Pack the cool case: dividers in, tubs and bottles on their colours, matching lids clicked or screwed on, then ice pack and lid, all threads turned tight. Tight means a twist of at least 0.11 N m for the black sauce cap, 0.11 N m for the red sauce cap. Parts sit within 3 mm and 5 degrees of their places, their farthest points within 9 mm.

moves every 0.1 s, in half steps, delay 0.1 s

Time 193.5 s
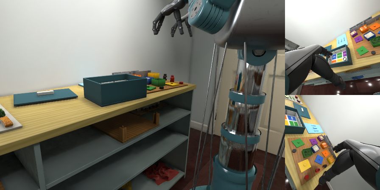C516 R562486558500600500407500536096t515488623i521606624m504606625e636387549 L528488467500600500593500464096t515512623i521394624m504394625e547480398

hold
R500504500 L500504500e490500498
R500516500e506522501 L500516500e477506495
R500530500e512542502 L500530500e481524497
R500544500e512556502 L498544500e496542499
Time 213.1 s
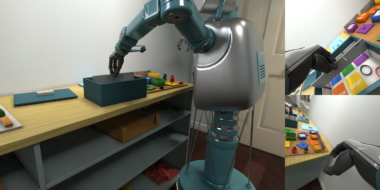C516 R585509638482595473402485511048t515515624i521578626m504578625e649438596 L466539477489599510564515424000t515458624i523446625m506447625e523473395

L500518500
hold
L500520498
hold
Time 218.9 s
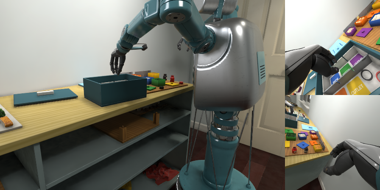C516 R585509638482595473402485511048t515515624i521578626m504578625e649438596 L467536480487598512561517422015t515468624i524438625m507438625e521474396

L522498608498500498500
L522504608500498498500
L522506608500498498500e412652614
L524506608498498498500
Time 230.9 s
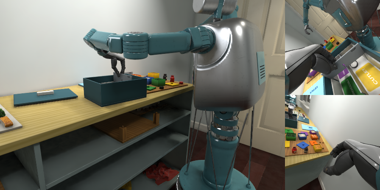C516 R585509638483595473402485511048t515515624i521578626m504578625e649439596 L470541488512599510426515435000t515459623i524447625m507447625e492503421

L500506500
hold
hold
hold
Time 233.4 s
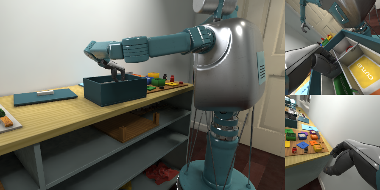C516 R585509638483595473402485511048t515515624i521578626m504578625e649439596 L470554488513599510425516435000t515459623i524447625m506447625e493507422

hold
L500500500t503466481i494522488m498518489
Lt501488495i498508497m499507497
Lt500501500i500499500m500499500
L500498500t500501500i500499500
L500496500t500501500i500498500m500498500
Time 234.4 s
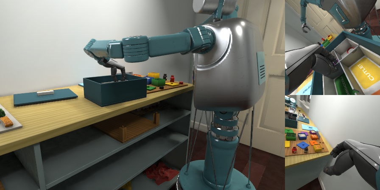C516 R585509638483595473402485511048t515515624i521578626m504578625e649439596 L470551488513599510425516435008t515464624i524442626m506441625e493506422

L501422504500498500500e494476503
L500424526498488500500
L500436553498476502500
L501464573498468502500
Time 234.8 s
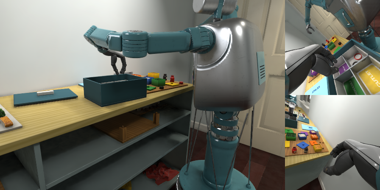C516 R585509638483595473402485511048t515515624i521578626m504578625e649439596 L469536492511599510429515431013t515467625i524439626m506439626e492502422

L500486583498464500500
L499498587500462500500
L499502587500460502500
L501504585500460502500
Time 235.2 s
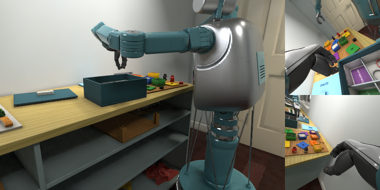C516 R585509638483595473402485511048t515515624i521578626m504578625e649439596 L469533509508599511449513415013t515467625i524439626m506439626e489502427

L501506585498460502500
L501506585498462502500
L501506587498462502500
L501506587500460502500
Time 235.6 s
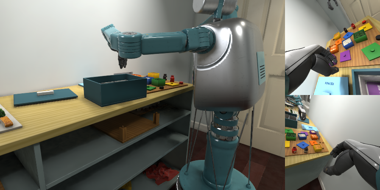C516 R585509638483595473402485511048t515515624i521578626m504578625e649439596 L469534527504599511475511404013t515467625i524439626m506439626e487503434

L499506585500460500500e487494550
L499506585498460500500
L499506587498460500500
L501508587498460502500
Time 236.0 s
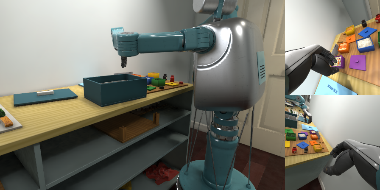C516 R585509638483595473402485511048t515515624i521578626m504578625e649438596 L469535545501600510503510401013t515467625i524439626m506439626e484502446

L499506585498460502500
L499506585498462500500
L499506585498462500500
L499508587498460500500
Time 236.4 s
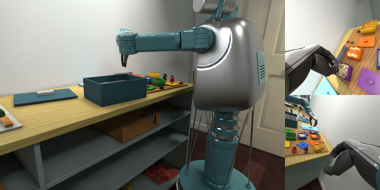C516 R585509638483595473402485511048t515515624i521578626m504578625e649438596 L470536563498600508530508405013t515467625i524439626m506439626e483501462

L499510585498460500500
L498514581498462500500e524490593
L499520573498466500500
L498528557498472500500
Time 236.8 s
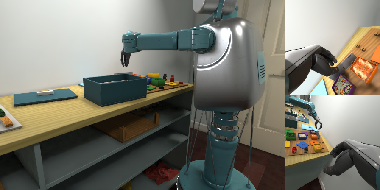C516 R585509638483595473402485511048t515515624i521578626m504578625e649439596 L469538580497600506555507417013t515467625i524439626m506439626e487500482

L498534541498480500500
L497534523498488500500
L500528510
L500516502
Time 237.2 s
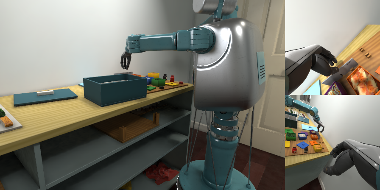C516 R585509638483595473402485511048t515515624i521578626m504578625e649439596 L469544588497600504565505424013t515467625i524439626m506439626e492501494

hold
hold
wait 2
L502520500
L502536502
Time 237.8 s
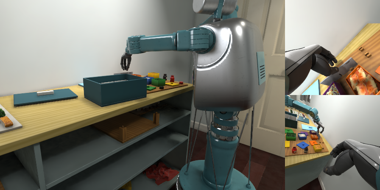C516 R585509638483595473402485511048t515515624i521578626m504578625e649439596 L469546588496600504565506424013t515467625i524439626m506439626e492502494

L502538502
L500526502t500496500i500504500m500503500
L500518500t500494500i500506500m500506500
L500510500t500494500i499507500
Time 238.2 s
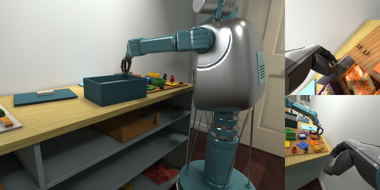C516 R585509638483595472402485511048t515515624i521578626m504578625e649439596 L470552588496600504565506424012t515466625i524440626m506439626e493506494

L500506500t500494500i499507500m500506500
Lt500495500m500506500
Lt501490496i499507497m500505497
Lt504470484i496516492m499513491
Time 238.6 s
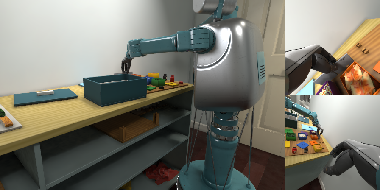C516 R585509638482595473402485511048t515515624i521578626m504578625e649439596 L470554588496600504565506424001t515461625i524446627m507446626e493507495

Lt508454469i494523486m498521485
L500496500t509452465i493525485m496522485
L500482500i492527485m496523485
L500462500m497524484
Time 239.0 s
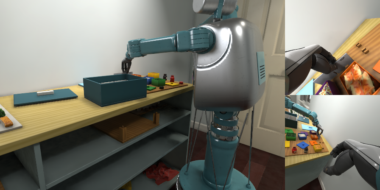C516 R585509638483595472402485511048t515515624i521578626m504578625e649439596 L470554588496600504565505424000t515458624i524447625m507447625e493507495

L500438498t509454467e496464499
L499422494500502500500e494456489
L497422464500514500500
L496436432500526500500
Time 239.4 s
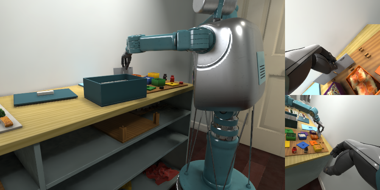C516 R585509638482595473402485511048t515515624i521578626m504578625e649438596 L470542588496600504565506424000t515458623i524447626m507446625e492500494

L492456406500534500500
L493470398500538500500
L494480396500538498500
L494484394500538498500
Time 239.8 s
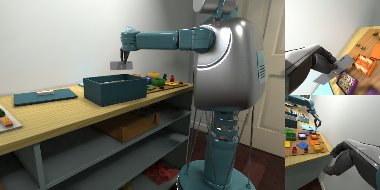C516 R585509638482595472402485511048t515515624i521578626m504578625e649438596 L469533574497600506549507413000t515458623i524447626m507446625e485498475

L494486394498540498500e494498394
L492486394498540500500
L493484396500540500500
L494486396500538498500
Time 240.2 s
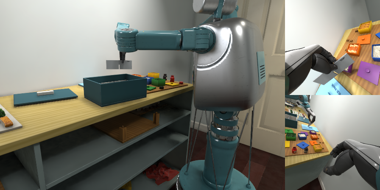C516 R585509638482595472402485511048t515515624i521578626m504578625e649439596 L467528549498600506520506402000t515458623i524447626m507446625e483498453

L494488396498538498500
L493488396498540498500
L492488394500540498500
L492490394500540498500
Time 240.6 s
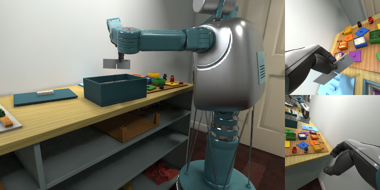C516 R585509638482595472402485511048t515515624i521578626m504578625e649439596 L466525528500600506493506400000t515458623i524447626m507446625e486499437

L492490394498538500500
L493492396498538500500
L493494396498540498500
L494496396498540498500
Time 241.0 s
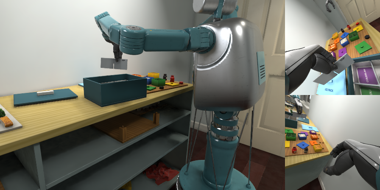C516 R585509638482595472402485511048t515515624i521578626m504578625e649439596 L464523506501600506466506406000t515458623i524447626m507446625e490498426

L494494396500540498500
L493496396500538500500
L493500402498536500500
L495506412498534498500
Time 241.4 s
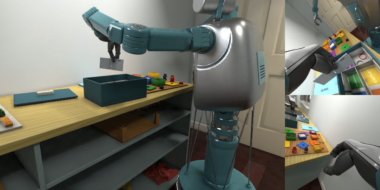C516 R585509638482595472402485511048t515515624i521578626m504578625e649438596 L463522484503600506441507419000t515458623i524447626m507446625e493497420

L495512426498528498500
L495520442498522498500i492528484
L496522462498514500500
L497522482
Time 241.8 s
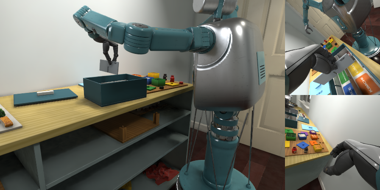C516 R585509638482595472402485511048t515515624i521578626m504578625e649438596 L462524469505600505426507433000t515458623i524447626m507446625e495497417

L499514494
hold
hold
hold
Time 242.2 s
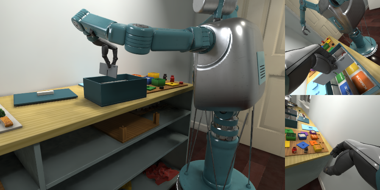C516 R585509638483595473402485511048t515515624i521578626m504578625e649438596 L462527466505600504424506435000t515458623i524447626m507447625e495498416

L498506498504498485500e493498509
L496512499506498475500
L496512499505498481500
L498512500
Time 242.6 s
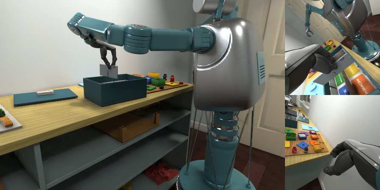C516 R585509638483595473402485511048t515515624i521578626m504578625e649439596 L461528466515599507426516435000t515458623i524447626m507447625e494498418

L498510502
L497508505500500500500
L498510502502500502500
L502512500505500503500
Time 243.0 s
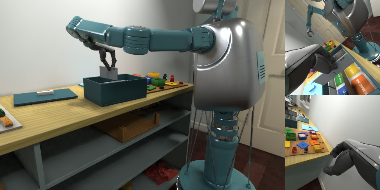C516 R585509638483595473402485511048t515515624i521578626m504578625e649439596 L461530467517598507427517434000t515458623i524447626m507447625e493499419

L504518497505500503500
L501526496505500503500
L500528498
L500522500
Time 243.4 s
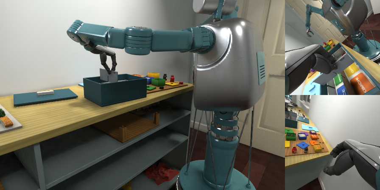C516 R585509638483595473402485511048t515515624i521578626m504578625e649439596 L461535466514598510426518435000t515458623i524447626m507447625e495499417

L500514500
L500508500
hold
hold
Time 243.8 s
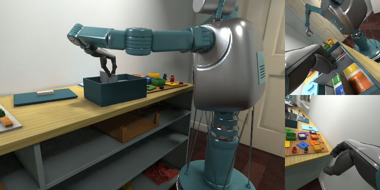C516 R585509638483595473402485511048t515515624i521578626m504578625e649439596 L461537466514598511426518435000t515458623i524447626m507446625e495500416

L500500500
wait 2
L502502500
L502506500
L500506500500500502500
L500506500
L500506500
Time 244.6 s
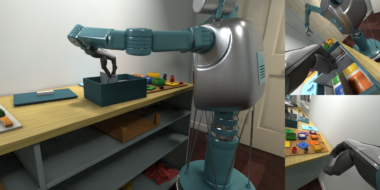C516 R585509638483595473402485511048t515515624i521578626m504578625e649439596 L462539466514598511426517435000t515458623i524447626m507447625e496500416

L500506500
L500506500
L500508500
L500510500
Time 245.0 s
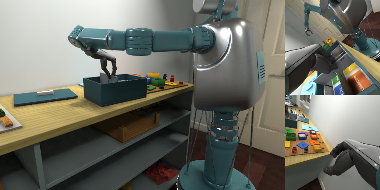C516 R585509638483595473402485511048t515515624i521578626m504578625e649439596 L462540466513599511426517435000t515458623i524447626m507447625e496500416

L500510500t509454468i492529483
L500508500
L500504500
L500502500
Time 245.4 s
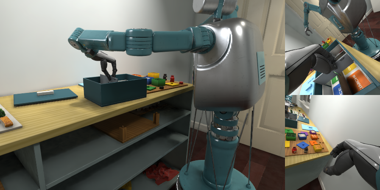C516 R585509638483595473402485511048t515515624i521578626m504578625e649439596 L462542466513599511426517435000t515458623i524447626m507447625e496500416

hold
hold
hold
L500510500
L500518498500498502500
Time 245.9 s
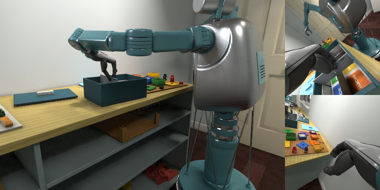C516 R585509638483595473402485511048t515515624i521578626m504578625e649439596 L462542466513599511426517435000t515458623i524447626m507447625e496500416

L500520498
L500514500
L500510500
L500508500
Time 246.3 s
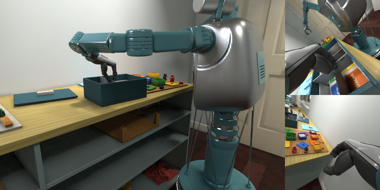C516 R585509638482595473402485511048t515515624i521578626m504578625e649439596 L462546466513599511426517434000t515458623i524447626m507447625e496501415

L500506500
L500506500
L500506500
L500508500
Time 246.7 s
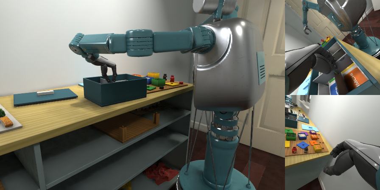C516 R585509638483595473402485511048t515515624i521578626m504578625e649439596 L462547466513599511427517434000t515458623i524447626m507447625e496501415

hold
hold
hold
L500514500
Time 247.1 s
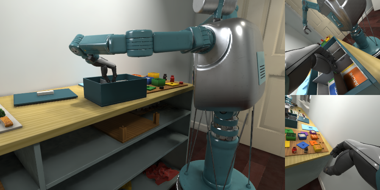C516 R585509638483595473402485511048t515515624i521578626m504578625e649439596 L462548466513599511427517434000t515458623i524447626m507447625e496501415

L500526500
L500528500
L500520500
L500512500
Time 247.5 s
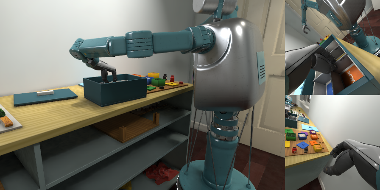C516 R585509638483595473402485511048t515515624i521578626m504578625e649439596 L462553466513599511426517434000t515458623i524447626m507447625e496502415

L500508500
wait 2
L500500500t507463479i494522488m498519489
L500498500t502486495i498508497m499507497
Lt500501500i500499500m500499500
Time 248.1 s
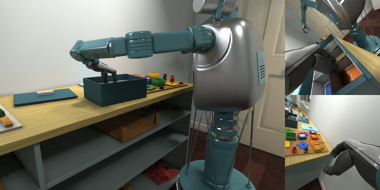C516 R585509638482595473402485511048t515515624i521578626m504578625e649439596 L462554466513599511426517434000t515459624i524447626m506446625e496503416

hold
L500496500t500501499i500498499m500498499
L500490500t500501499i500498499m500498499
L500478500t500505500i500494500m500495500
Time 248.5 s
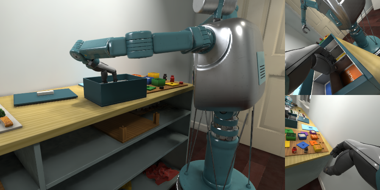C516 R585509638483595473402485511048t515515624i521578626m504578625e649439596 L462554466512599511426517434002t515462624i524445626m507444625e496503415

L500464500t500508500i500493500m500493500
L500442500t500505500i500495500m500496500
L503426504t501503501m500498501
L519424519500498500500t501506501i500494500m500495501
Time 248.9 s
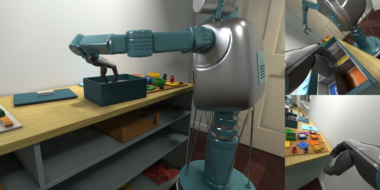C516 R585509638483595473402485511048t515515624i521578626m504578625e649439596 L462546466512599511426517434015t514468624i524438625m506438625e496501415

L536434541498494500500
L554458563496490503500t500504500m500496500
L566482575497488505500
L573498580497488505500
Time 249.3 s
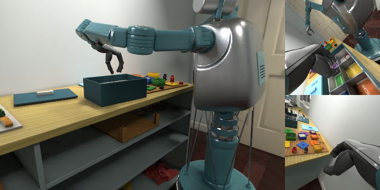C516 R585509638483595473402485511048t515515624i521578626m504578625e649439596 L467533472511599510428515432024t515473625i524433625m507434626e498498413

L573504582497488505500
L573508584496488503500
L571510584496488503500e488498514
L571514584496488503500e483502523
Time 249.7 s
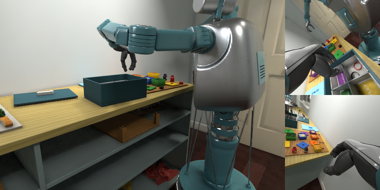C516 R585509638483595473402485511048t515515624i521578626m504578625e649439596 L483533491506600507435509425026t515474624i524433625m507433625e498498412

L571518582497488505500
L571530580497488505500
L566538577496488503500
L556548566498490502500
